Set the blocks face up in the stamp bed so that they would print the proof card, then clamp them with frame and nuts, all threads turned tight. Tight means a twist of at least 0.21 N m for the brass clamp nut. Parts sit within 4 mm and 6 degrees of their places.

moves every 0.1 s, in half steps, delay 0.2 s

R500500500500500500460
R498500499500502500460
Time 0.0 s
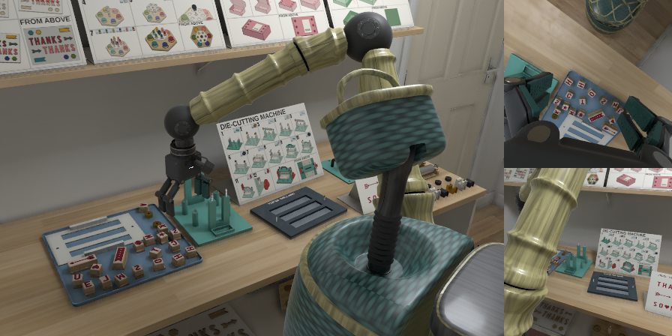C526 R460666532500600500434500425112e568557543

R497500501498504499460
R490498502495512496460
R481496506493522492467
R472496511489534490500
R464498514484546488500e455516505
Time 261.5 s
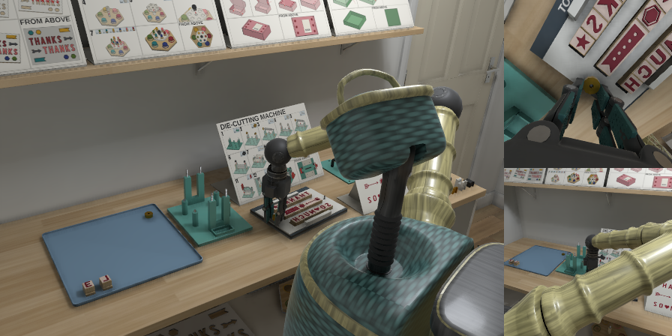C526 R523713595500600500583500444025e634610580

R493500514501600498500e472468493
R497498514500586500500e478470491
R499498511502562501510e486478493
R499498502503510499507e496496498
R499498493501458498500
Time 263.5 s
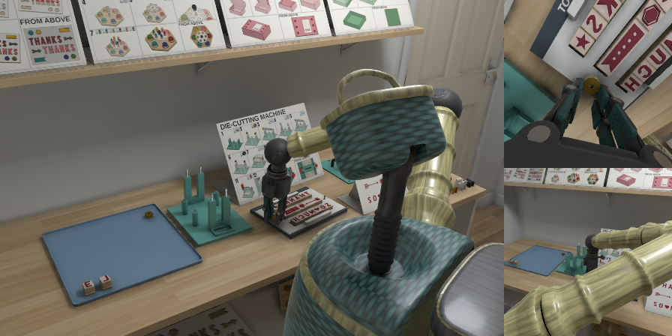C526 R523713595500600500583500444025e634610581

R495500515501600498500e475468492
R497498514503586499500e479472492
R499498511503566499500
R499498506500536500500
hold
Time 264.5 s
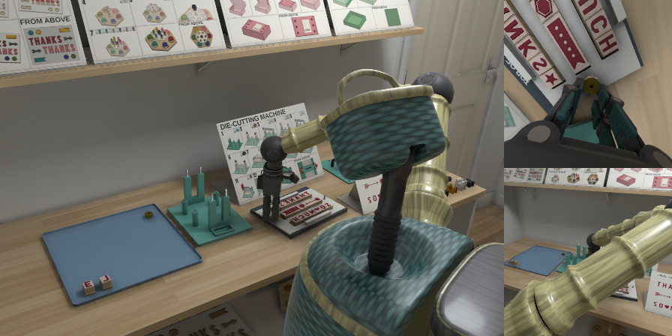C526 R521713600500600500487500401025e626600578

R503500486500420500500e518528509
R504500482500404500500e522532509
R506500483500398500500e530534508
R510500485500396500500e530534506
R512498488500396500500e530532503
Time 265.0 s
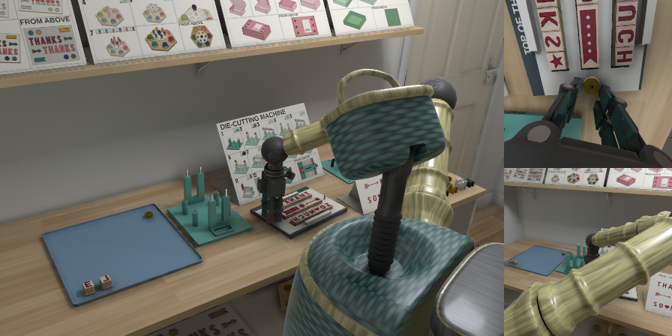C526 R522713597500600500542500409032e630605580

R513498491500400500500e528532502
R512500495500414500500e523528502
R511500496500440500490e517518502
R501500498500490500500e502502501
R491498500500540500500e487486500
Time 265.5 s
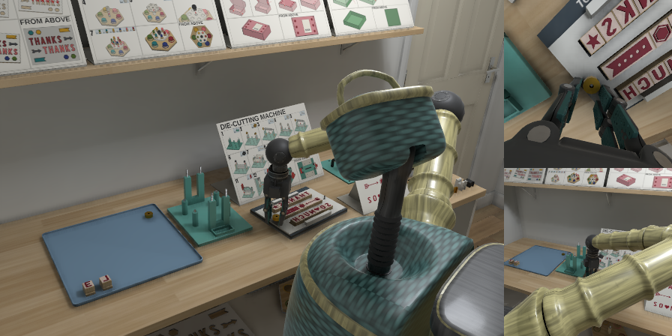C526 R525713594500600500598500480032e637614581

R488500503500576500500e477476498
R484500506500596500500e472470498
R486500511501604498495e470468497
R488500512500606500500e471466495
R490498515502604501500e472466493
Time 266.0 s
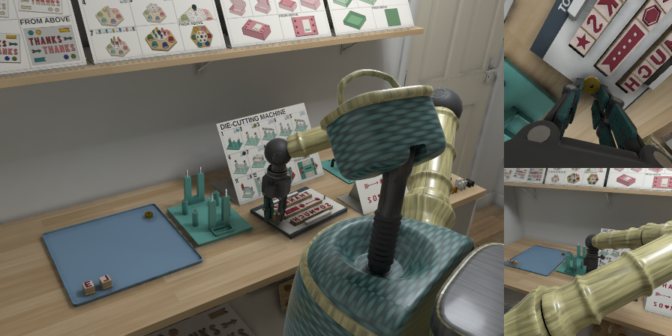C526 R523713595500600500583500444025e634611581

R495500515503600499500e475468492
R497498514501586498500e479472492
R499498511501562498510e483478494
R499498502502512501507
R499498493502460501500
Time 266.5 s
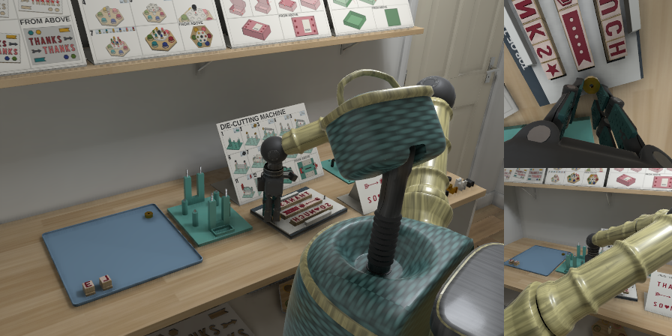C526 R521713599500600500504500400025e627603579

R503500486501422498500e514522507
R503500484501402498500e522532509
R508500484500396500500e528534507
R510498485500396500500e530532506
R512498488500396500500e529534505
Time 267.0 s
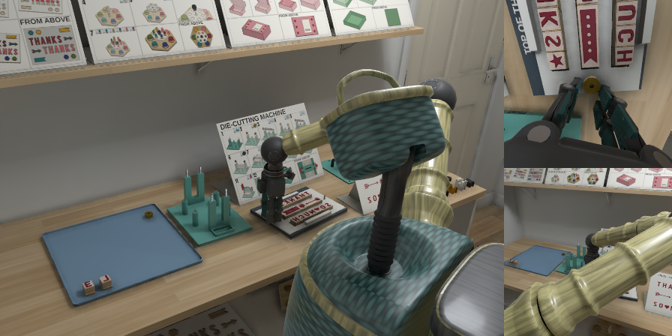C526 R522713597500600501542500409032e630606580

R513500491500400500500e530532503
R512500493500414500500e526528502
R511500496500436500490
R501500498500488500500
R491498500500540500500
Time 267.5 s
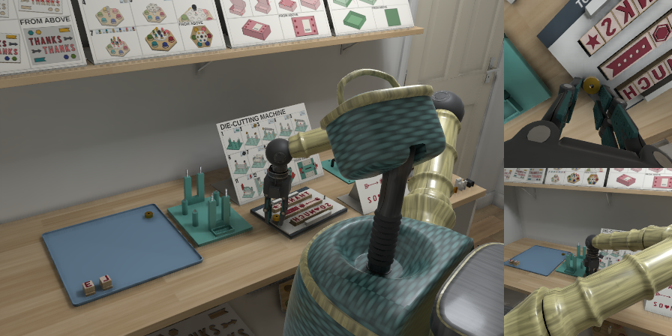C526 R525713594500600500598500480032e638614581

R488498503500578500500e476476499
R484498506500596500500e471472499
R484498510500604500495e470468497
R488498512500606500500e471468495
R490498515500604500500e474468494
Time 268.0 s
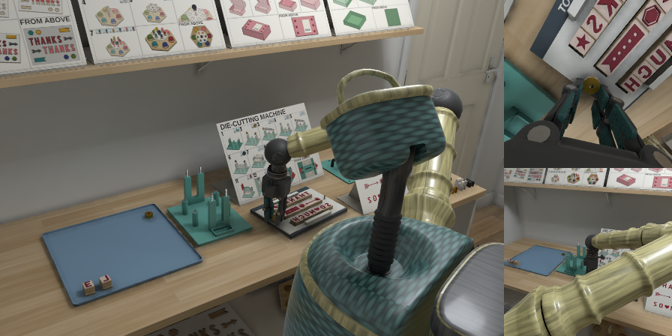C526 R523713595500600500583500444025e634611581

R493498514501600498500e475466492
R496498513501586498500e479472492
R499498511503564499500e484476492
R499498506502536501500
hold
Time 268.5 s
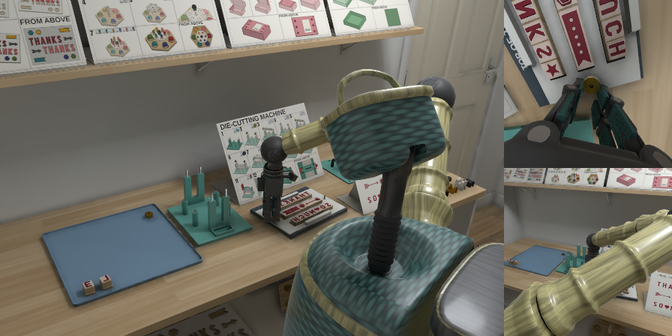C526 R521713599500600499504499400025e628603579

hold
R498498495501474498510
R498498490500444500507e511516505
R502498487500420500500e522528509
R505500485500404500500e525532508
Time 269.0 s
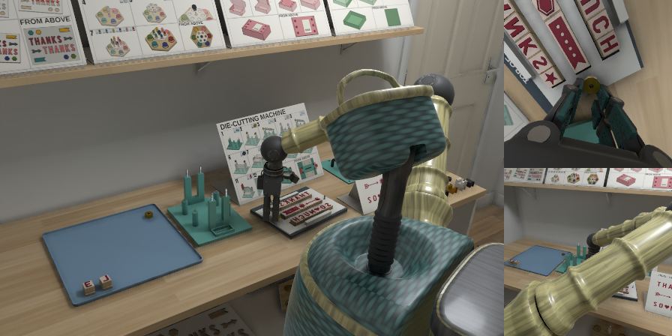C526 R521713599500600500495500400028e626601579

R508500484502396501500e526532506
R511500483500396500500e530534506
R512498488500398500500e531532504
R513500491500400500500e530532503
R512500493500414500500e526528502
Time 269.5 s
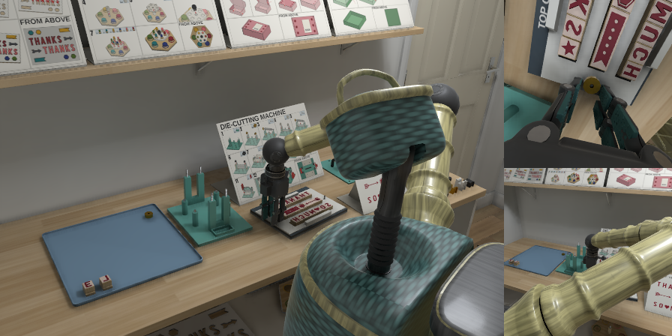C526 R523713596500600500574500433032e633610581

R509500495500438500490e515520501
R501498498500490500500e500504500
R493498501500540500500e485486499
R487498505500576500500
R486498506500596500500e472470498
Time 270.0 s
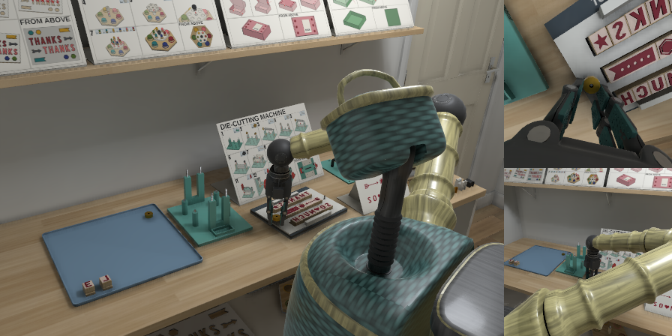C526 R525713594499600500599501488026e638615581

R486498511501606498495e472470498
R488498512501606498500e473468496
R490498515500604500500e472466493
R495498515502602501500e476464490
R497498514503586499500e478470491
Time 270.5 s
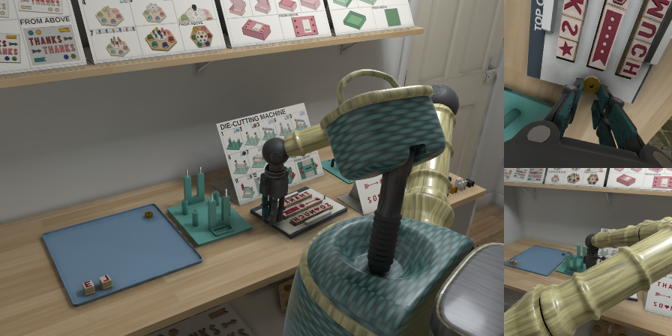C526 R522713596500600500555500417025e631608580

R499498511501562498510e483478494
R499498502501512498507e494494499
R501498494503460499500
R503500486503422499500e517522506
R504498482500404500500e525532508
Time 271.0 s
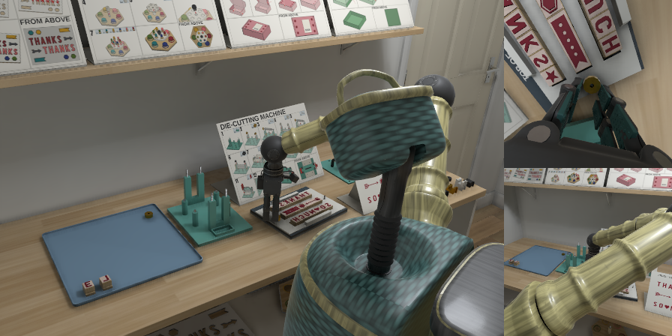C526 R521713599500600500496500400035e627602579

R508500484500398500500e526532506
R510500485500396500500e526532506
R512500488500394500500e529534505
R513498491500398500500e530532503
R512500493500414500500e526528502
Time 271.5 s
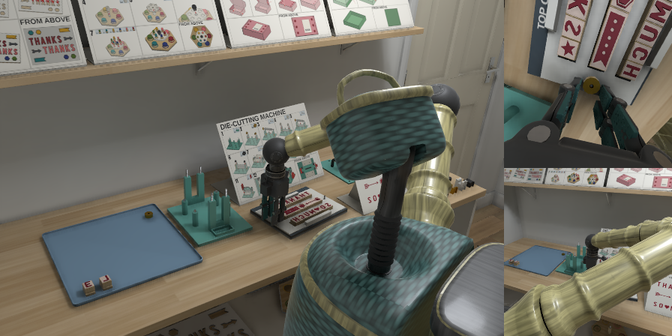C526 R523713596500600500574501432032e633610581

R509500495500438500490e515518501
R500498500500490500500e500502500
R493498501500542500500e485486499
R488498503500576500500
R486498506500596500500e472470498
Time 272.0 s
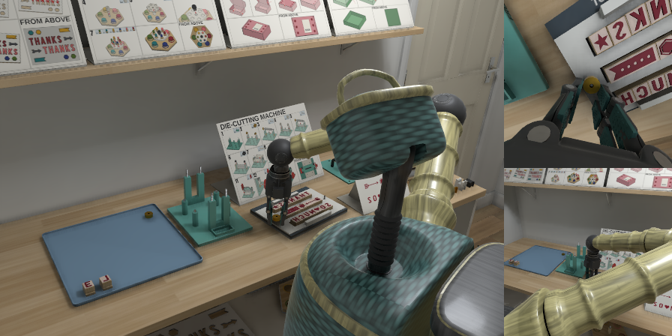C526 R525713594499600500599501488026e638615581

R486498511501604498495e470470499
R488498512501604498500e470470497
R490498515500606500500e472466493
R495498515502600501500e475468492
R497498514503586499500e479472492
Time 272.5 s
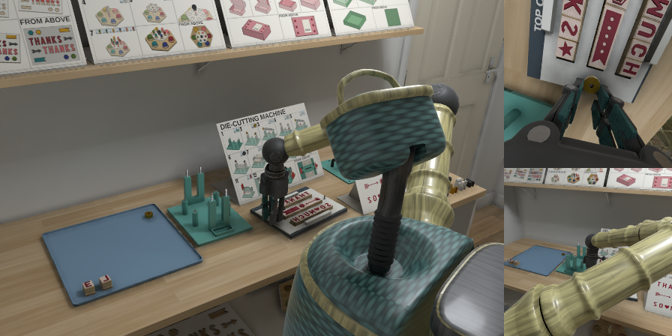C526 R522713596500600500554500416025e631608580

R499498511501566498500e481476493
R499498506501536498500e491486496
R499498502503512499500
R500498500
hold
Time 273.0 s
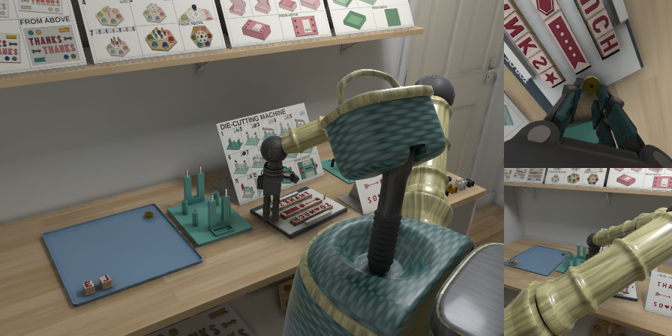C526 R521713600500600500488500401025e627602579

R500498500500496500510
R500498496500474500507
R500498491500446500500
R503500486500422500500e516526508
R504500482500404500500e524534510
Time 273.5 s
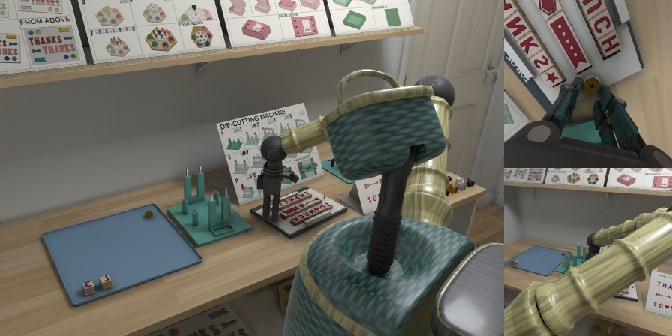C526 R521713599500600500496500400033e627602579

R508500484500398500500e523532507
R510500485500398500500e527532504
R511498487502398501500e527534504
R513498491500398500500e530532503
R513500495500414500500e523526502
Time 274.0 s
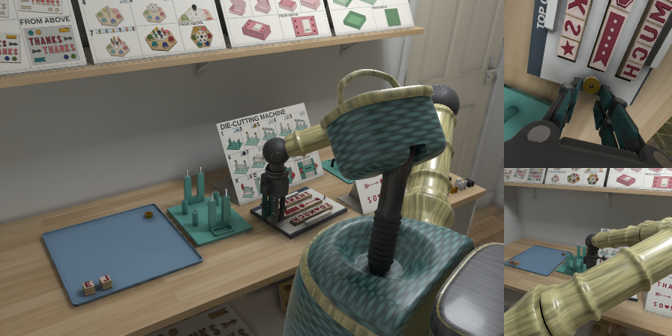C526 R523713596500600500574500432032e633610581

R509500495500436500490e517520502
R501498498500488500500e502504501
R493500501500542500500
R487500505500578500500e477474498
R486500506500596500500e472472498
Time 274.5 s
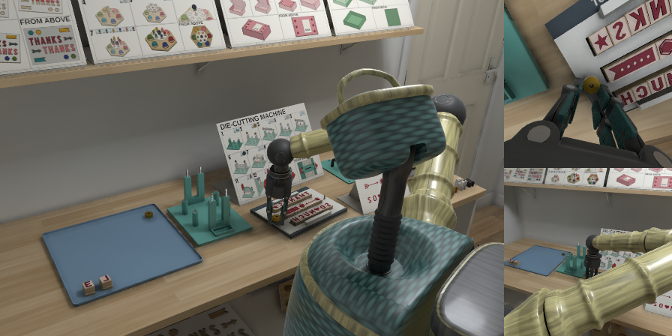C526 R525713594499600500599501488026e639616581

R486500511501602498495e472470498
R488500512501604498500e470468497
R490500515500604500500e472466493
R495500515502602501500e475466492
R497500514503588499500e479472492
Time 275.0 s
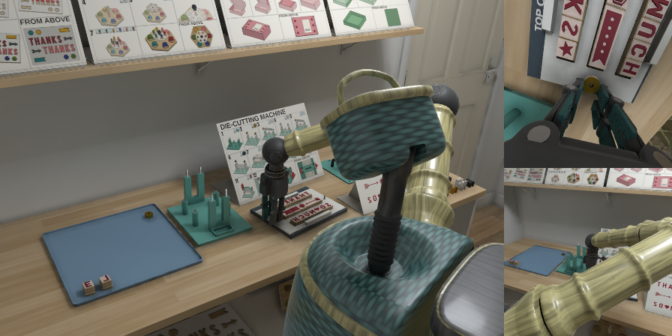C526 R522713596500600500555500416025e631608580

R499500511501562498510e485480495
R501500503501510498507e496496498
R501498494502460501500
R503498486502424501500e517522506
R503498484500406500500e521528508
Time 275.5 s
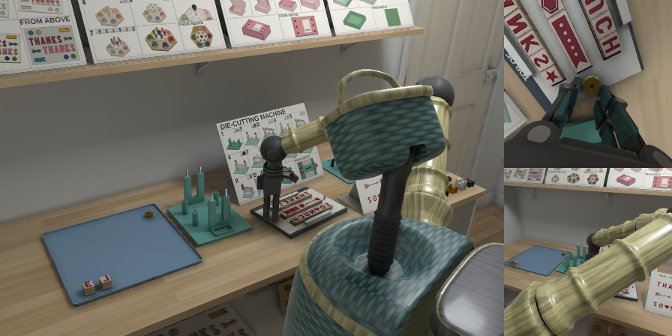C526 R521713599500600500497500400033e627603579

R506500483500398500500e523532507
R510500485500396500500e527532504
R513500486500396500500e527532504
R513500491500400500500e530532503
R512500495500412500500e525528503
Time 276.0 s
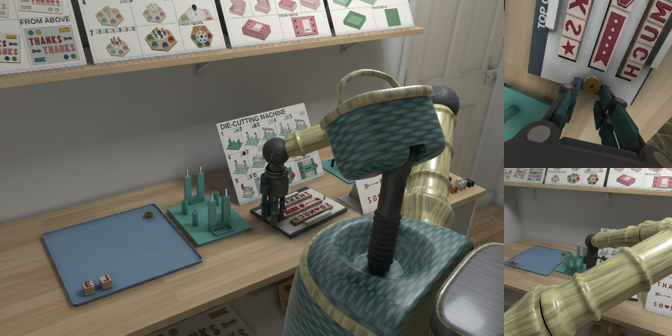C526 R523713596500600500574500433032e634610581

R509500495500438500490e517520502
R501498498500488500500e503502499
R493498501500540500500
R487498505501578498500e478476500
R486498506500598500495
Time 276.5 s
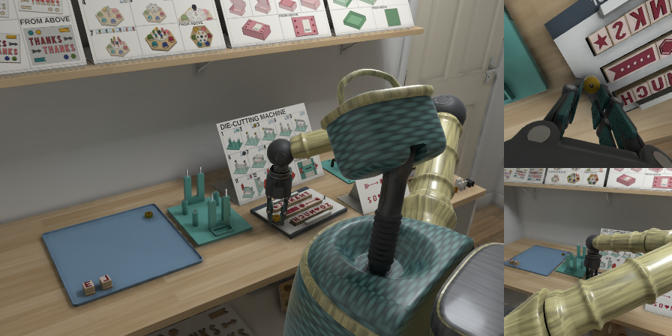C526 R525713594499600500599501488026e639616581

R486498511500604500500
R488498512501604498500e471466495
R490498515503604499500e474470494
R495498515503602499500e477468493
R497498514503586499500e481472493
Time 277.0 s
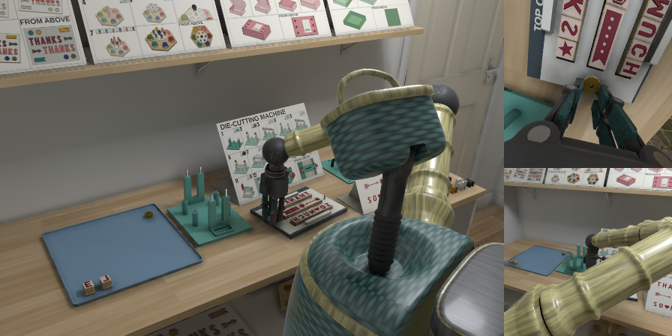C526 R522713596500600500555500416025e631608581

R499498511503566499500
R499498506503536499500
hold
R500498500500502500500
R500498500500500500500
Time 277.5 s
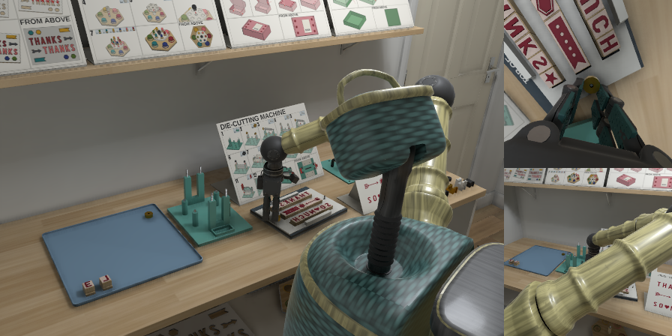C526 R521713600500600500488500401025e627602579

R500498500500494500510
R500498496500472500507
R500498491500446500500e511516505
R503500486500422500500e519526507
R503500484500404500500e523530507
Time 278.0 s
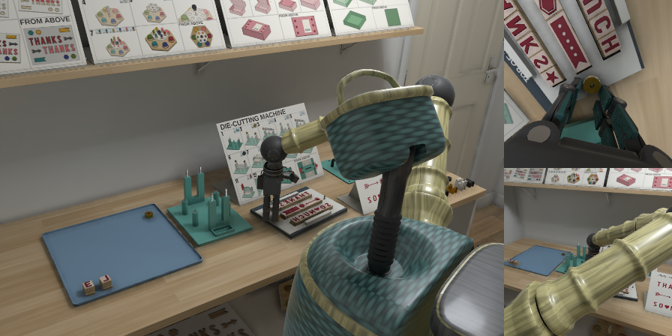C526 R521713599500600500496500400036e627603579

R506500483500398500500e526532506
R510498485500398500500e529532505
R512498488500398500500e531532504
R513500491500400500500e528530502
R512502493500412500500e523526502
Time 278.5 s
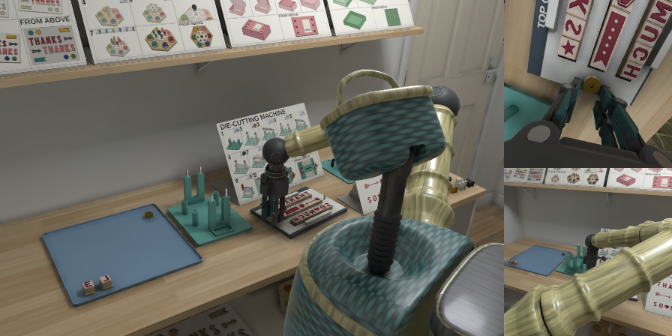C526 R523713596500600500574500433032e634611581

R509500495500438500490e517520502
R501498498500490500500
R493500501500542500500
R487498505500578500500e479474498
R486498506500596500500e472472498
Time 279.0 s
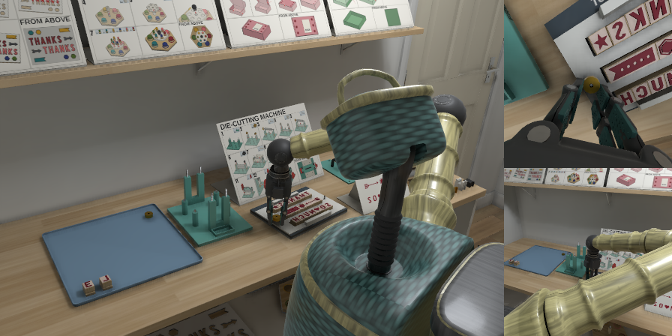C526 R525713594499600500599501488026e639616581

R486498511500602500495e470470497
R488500512501604498500e473468496
R490500515503604499500e473468496
R495498515503602499500e475468492
R497498514502586501500e479472492
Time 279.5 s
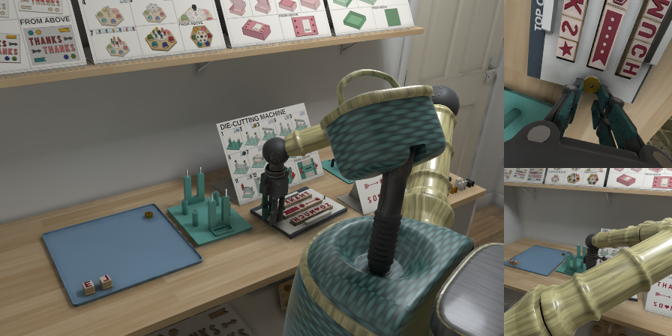C526 R522713596500600500555500417025e632609581

R499498511500562500510e486480493
R499498502501510498507e496494498
R499498493503458499500
R503500486502424501500
R506500483500404500500e523530507
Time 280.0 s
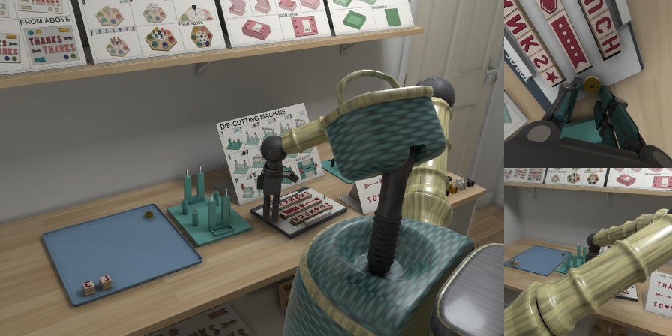C526 R521713599500600500497500400036e628603579

R508498484500398500500e527536509
R509500486500396500500e528534507
R512500488500396500500e527532504
R514500489500398500500e528532502
R512500493500414500500e521526502
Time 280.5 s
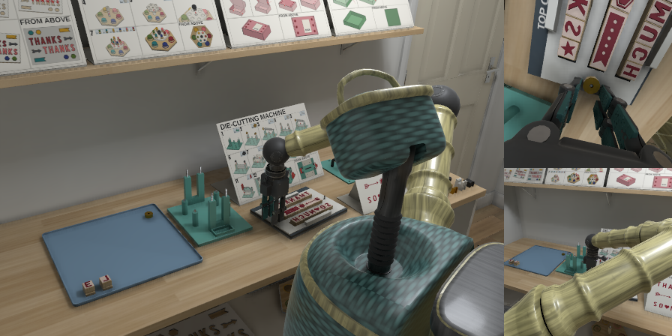C526 R523713596500600500574500433032e634611581

R508498497500438500490e515518501
R500498500500490500500
R493500501500542500500
R488500503500576500500e479476498
R484500506500596500500e471474499
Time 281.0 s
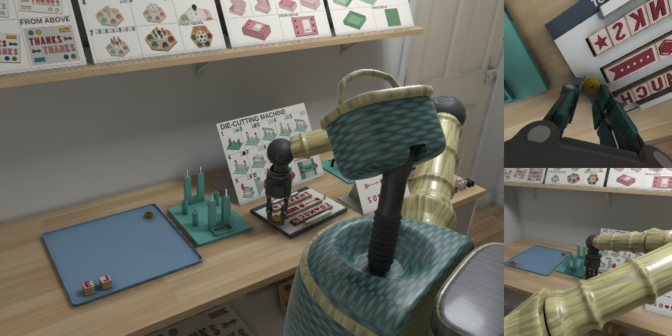C526 R525713594499600500599501488026e639616581

R485500508500604500495e470470499
R488500512500606500500e469468496
R491500514500604500500e474470494
R493500514500600500500e477472493
R496500513501584498500e480476495
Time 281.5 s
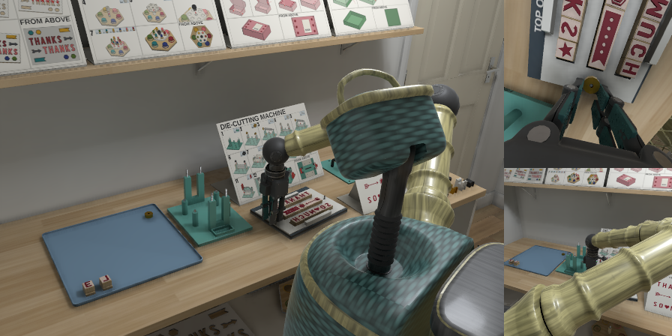C526 R522713597500600500554500416025e632608580

R499500511501566498500
R499500506502536501500
R499498502502512501500
hold
hold
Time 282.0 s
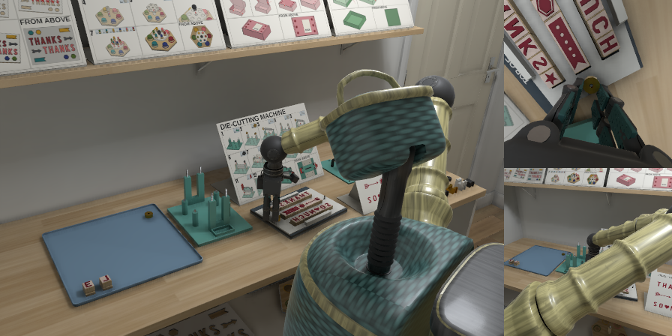C526 R521713600500600500488500401025e627603579

R498500495502472501510
R498500490502444501507e511518505
R502500487500418500500e518526509
R505500485500402500500e521530508
R506498483500398500500e526532506
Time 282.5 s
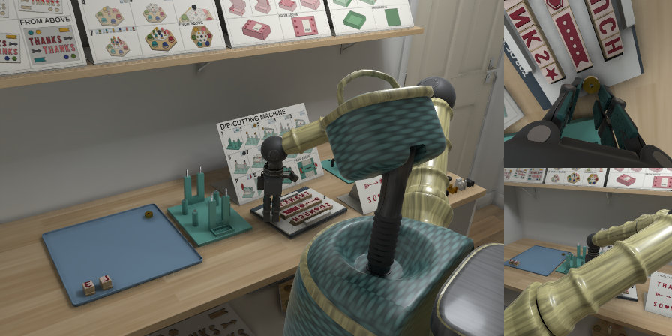C526 R521713599500600500507500400033e629604579

R510498485500396500500e529534505
R512498488500396500500e527532504
R513500491500400500500e528530502
R512500493500414500500e521526502
R509500495500438500490e515518501
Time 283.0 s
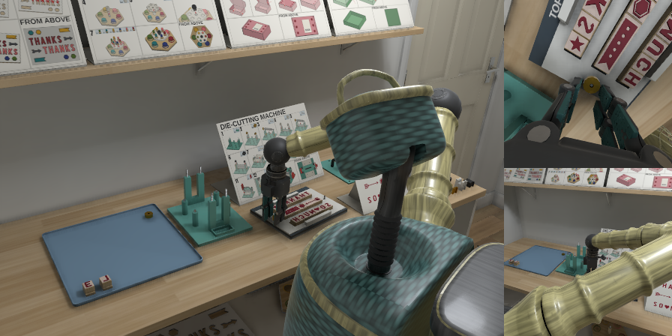C526 R523713595499600500586500449032e635613581

R501500498500490500500e502504501
R493500501500542500500e489488499
R488500503501576498500
R486500506501594498500e474470498
R486498511500604500495e474474498
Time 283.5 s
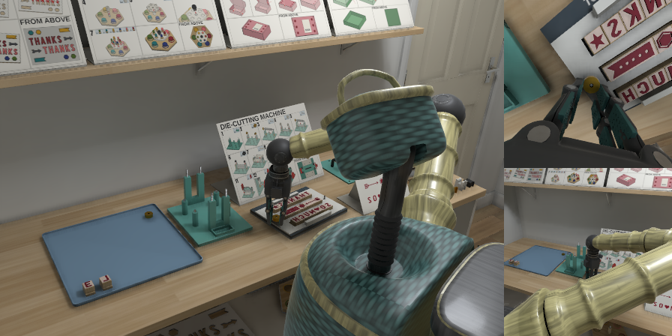C526 R525713594499600500597501476026e638615581

R488498512502604501500e475472497
R491498514502604501500e477468493
R495498515503600499500e477468493
R497498514503586499500e481474493
R499498511501562498510
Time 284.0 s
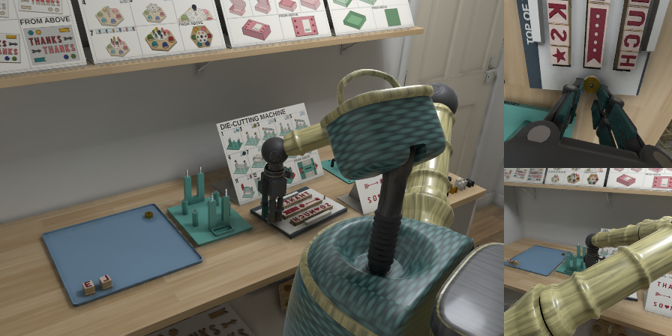C526 R522713597500600500537500407025e631607580

R499498502500510500507
R499498493502460501500
R503500486502424501500e517522506
R505500485500404500500e521530508
R508500484500398500500e526532506
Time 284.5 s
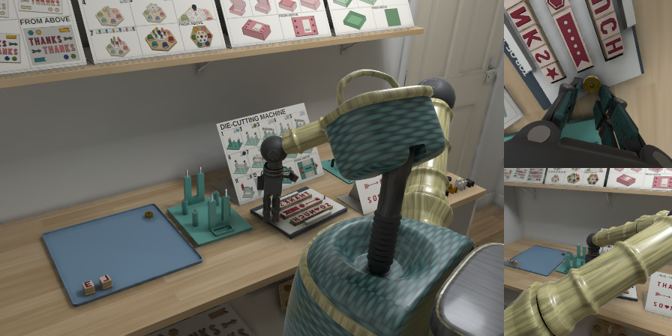C526 R521713599500600500508500400032e629604580

R510500485500396500500e527532504
R511498486500396500500e527532504
R513498491500400500500e528530502
R513500495500416500500e521526502
R509500495500438500468e517520502
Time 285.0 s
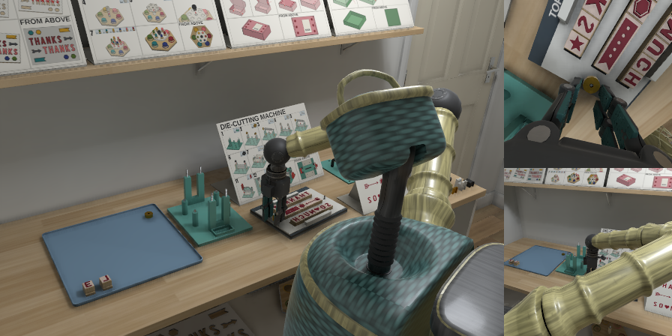C526 R524713595500600500586500449032e636613581

R501500498500490500500e502504501
R493500501500540500500e487486498
R487500505500576500500e479476498
R486500506501596498500e471472499
R486500511501604498500e470468499
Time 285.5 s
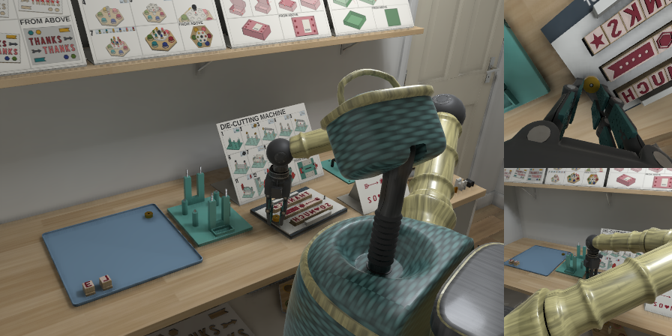C526 R525713594499600500597501477025e638615581

R488500512500606500500e473468496
R490500515500606500500e474468494
R495500515501600498500e478470494
R497500514501586498500e483474494
R499500511501566498500e485478495
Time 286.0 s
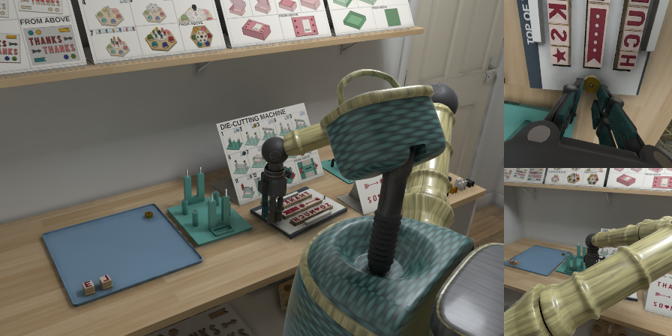C526 R521713597500600500537500407025e631607580

R499500506503536499500e491486496
R501500503502512501500
hold
R500500500
R500500500501496498510
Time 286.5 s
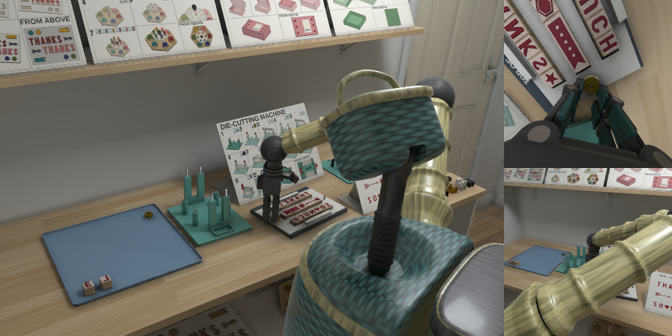C526 R521713600500600500488500401025e628604579

R500500496501476498507
R500498491500452500500
R502498487500428500500e517522506
R503498486500414500500e521528508
R503500486500422500500e520524505
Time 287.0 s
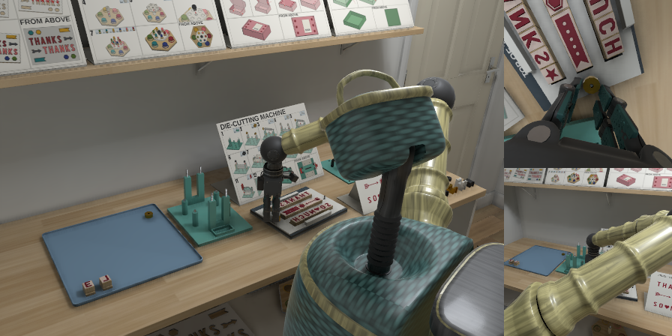C526 R521713599500600500506500400032e628604580

R503500490500442500500
R503500495500466500500
R501500498500490500468
R498500499500512500500
R496498503500528500500
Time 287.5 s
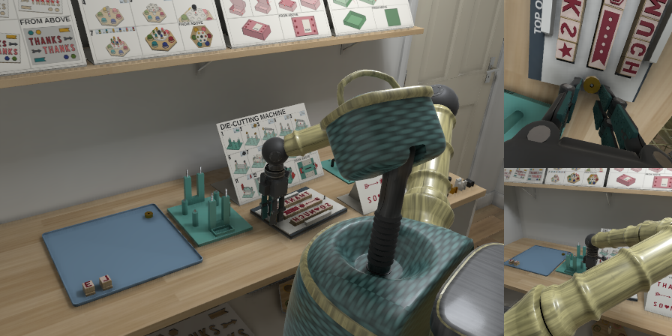C526 R522713596500600500562500421032e632610581

R496498505500538500500e494492499
R496498505500540500500
R497500505502532501500
R498500504502522501500
hold
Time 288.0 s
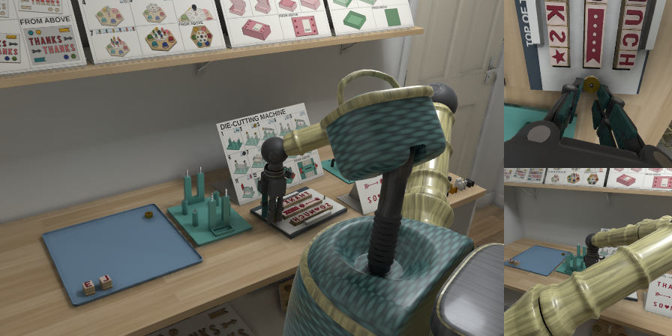C526 R522713597500600500540500408026e631608580

hold
hold
R501500498500492500510
R501500498500480500506
R500500496500476500500e507510503
